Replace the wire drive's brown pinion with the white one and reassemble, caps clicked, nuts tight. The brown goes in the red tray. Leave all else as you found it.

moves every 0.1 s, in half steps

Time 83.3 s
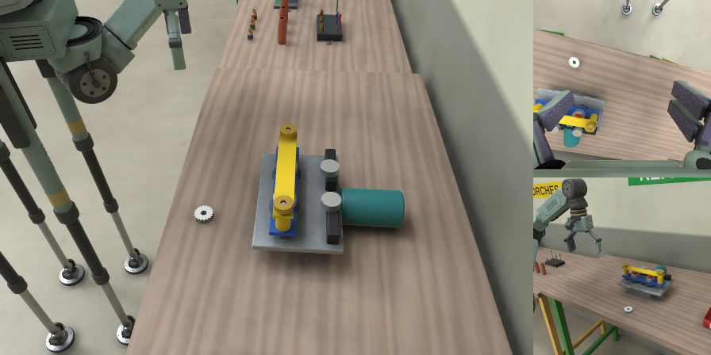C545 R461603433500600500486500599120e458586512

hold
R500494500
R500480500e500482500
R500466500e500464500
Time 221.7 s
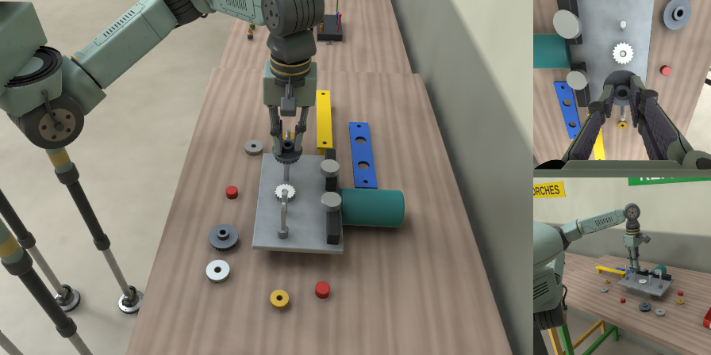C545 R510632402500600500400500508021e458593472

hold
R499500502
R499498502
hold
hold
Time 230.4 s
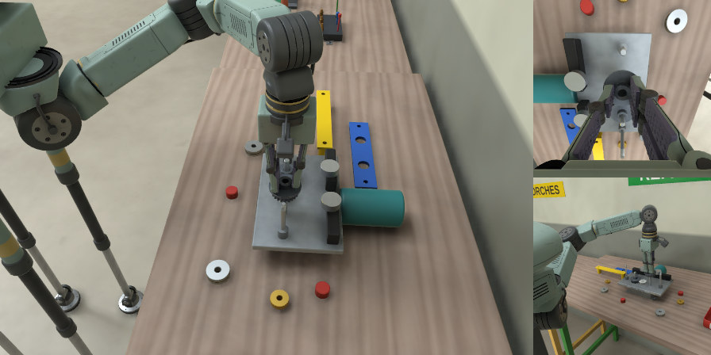C545 R508634380500600500400500508021e468595458

R500512500
R498508499
hold
hold
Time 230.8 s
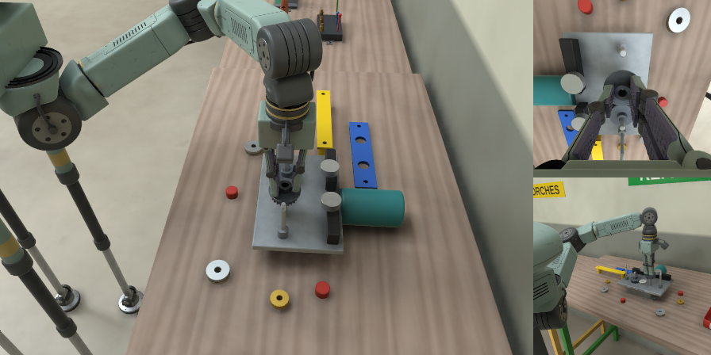C545 R508636380500600500400500508021e468596459

hold
R500508500
R500520500
R500534500
R500542500
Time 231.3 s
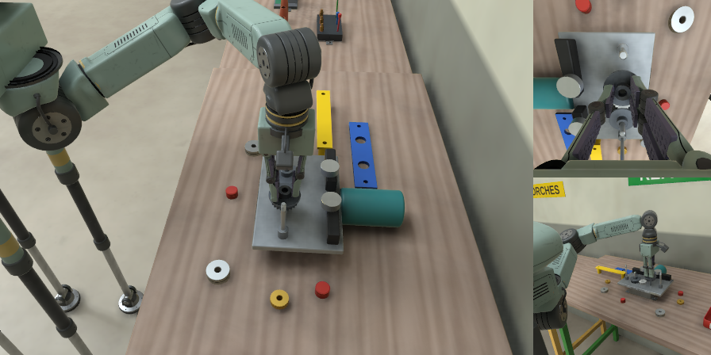C545 R508640380500600500400500508021e469597460

R499540502
R500526500
R500516500
R500508500
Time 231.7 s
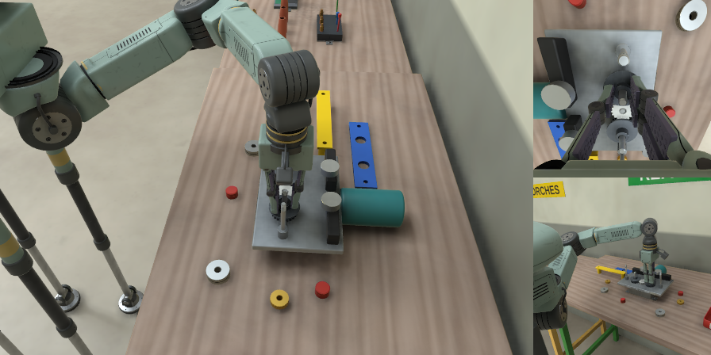C545 R508647380500600500400500508021e469601461

hold
hold
R500504500500500500513
R500500500
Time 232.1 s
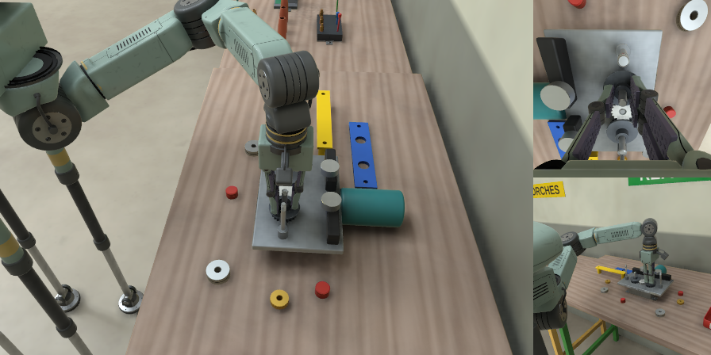C545 R508647380500600500400500508023e469601461

R500494500
R500480500
R501462503
R506448507500500500523
